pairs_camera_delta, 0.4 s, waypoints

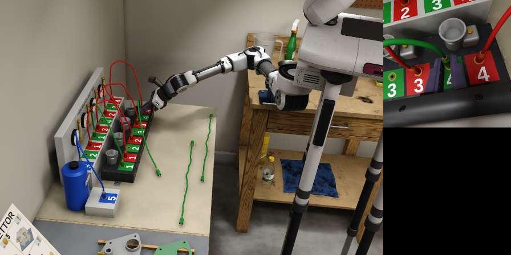R -224 -78 1928, -77 49 40, 8 -55 83, 12. Base. Camera 1087, 5 -83 -55

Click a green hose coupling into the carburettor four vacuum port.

position x=-1 y=+6 z=+4 rotation rx=-0.5 ry=-0.3 rz=+0.4 grip=-12 | base forward=+0 left=+0 turn_left=+0.0
